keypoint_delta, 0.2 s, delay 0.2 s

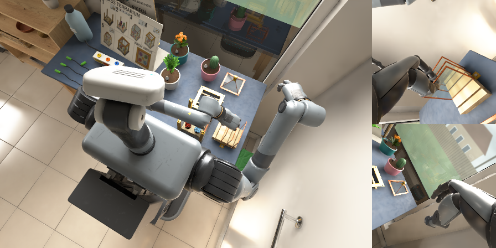R 436 750 399, 22 94 26, -10 -24 97, 51, tips 17 13 123, 27 80 124, 6 80 124, -13 40 66. L 244 915 329, 27 93 24, -85 11 52, 0, tips 16 -38 123, 24 -51 125, 6 -51 124, -13 -40 62. Base. Camera 1924, 3 94 34, 100 -3 0

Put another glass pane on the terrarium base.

R500500500501501496499499504t500499500i500500500m500500500r500500499 L484407515508499492505499488t503474489i499516493m500513493r500500497 B500500500
